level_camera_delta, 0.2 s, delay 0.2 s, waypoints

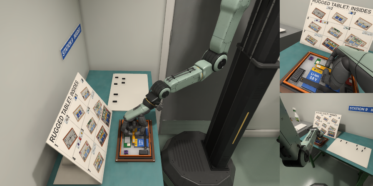R -12 741 619, 0 92 -40, -100 -1 0, 0, tips 22 42 129, 25 68 130, 8 54 75, -14 51 67. Camera 761, 2 61 79, 100 -3 0

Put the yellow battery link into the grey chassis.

R501502500499500500500t501506498i500496498m500499501r500499500
